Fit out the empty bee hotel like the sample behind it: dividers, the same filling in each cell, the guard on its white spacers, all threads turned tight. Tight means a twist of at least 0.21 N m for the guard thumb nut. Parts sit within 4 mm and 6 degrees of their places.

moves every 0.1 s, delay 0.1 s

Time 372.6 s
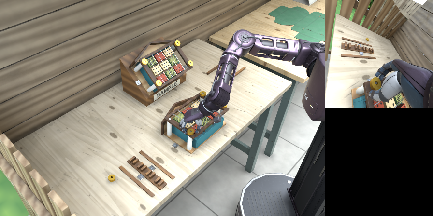C542 R528737478500600500400500501036t513515605i520564605m505563605r492534555l482533550e579667535

R501500499500480500500
R501500499500480500500
R501500499500480500500
R501499500500480500500
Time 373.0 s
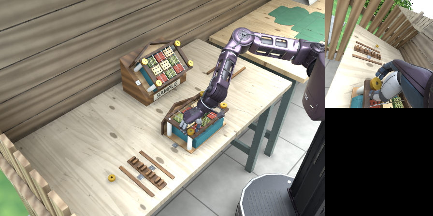C542 R528737478500600500404500473036t513515605i520564605m505563605r492534555l482533550e580668541

R501500500500480500500
R501500499500480500500
R501500499500481500500
R501499499500482500500e501502505
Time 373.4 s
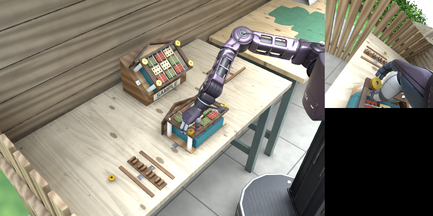C542 R528737478500600500413500450036t513515605i520564605m505563605r492534555l482533550e580669544

R501499500500484500500
R501499499500489500500
R501500499500494500500
R501500499500497500500
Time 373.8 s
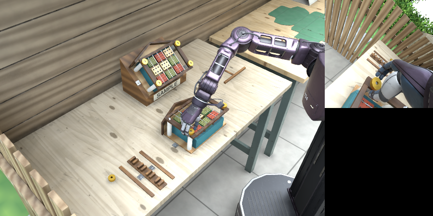C542 R528737478500600500427500432036t513515605i520564605m505563605r492534555l482533550e581670546

R501500499500498500500
hold
hold
hold
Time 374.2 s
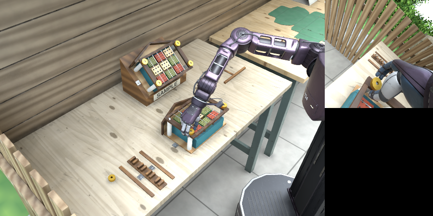C542 R528737478500600500430500428036t513515605i520564605m505563605r492534555l482533550e581671546

Rt503514500i498494501m498492501
Rt504519499i499490499m498489497
Rt504520498i499489498m498488496
Rt504524495i500488497m500488495
Rt503526492i499487496m500488494
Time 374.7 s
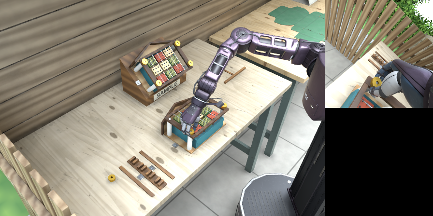C542 R528737478500600500430500428022t515522606i519558605m503557605r492534555l482533550e581671547

Rt502526492
Rt501527492i499487496m500488495
Rm501488495
Rt502527492
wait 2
R501499499500511500500
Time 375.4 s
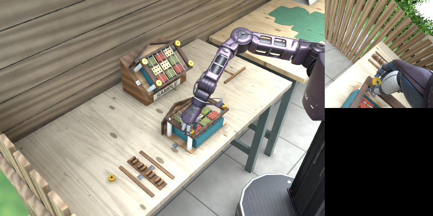C542 R528737478500600500430500428020t516523607i520557605m502555604r492534555l482533550e581671546

R501499499500523500500
R501499498500530501500e499485487
R501499499500531501500
R500499499500531501500
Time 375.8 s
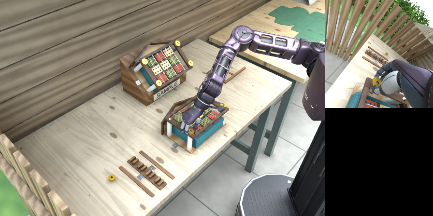C542 R528737478500600500412500452020t514523607i520556605m502556605r492534555l482533550e580668544

R500499499500531501500
R500499500500528501500
R500499500500525500500
R500499500500524500500e498507488
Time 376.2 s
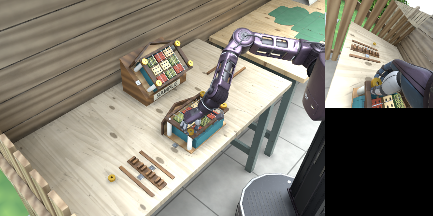C542 R528737477500600500401500489020t511523607i520555605m503557605r492534555l482533550e579667538

R501499501500522500500
R501499501500518501500
R501499501500512501500
R501499501500509500500t514526492
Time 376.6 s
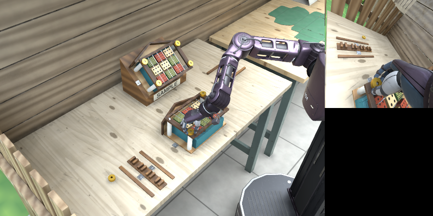C542 R528737477500600500401500516020t509523606i521555605m502556605r492534555l482533550e579669533

R501499501500508500500t517526492e500497492
R501499501500508500500
R501499500500508500500t515526492m501488495
R501499500500508500500t512525492
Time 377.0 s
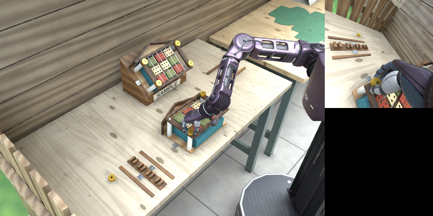C542 R528737478500600499403501526020t514523607i521555605m502556604r492534555l482533550e579669530

R501499500500499500500m501489495
hold
hold
hold
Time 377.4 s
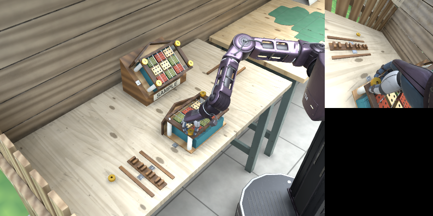C542 R528737478501600499403501526019t517523607i521555605m502556604r492534555l482533550e579669530

hold
R501498500t505522494i497490497m501491496
R501497500t502509498i499496499m501496499
Rt500499500i500501500m500501500
R501495500t501497500i500503500m500503500
R501486500t501496500i500505500m499504500
R501478499500499500500t499484497i500514500m500515500
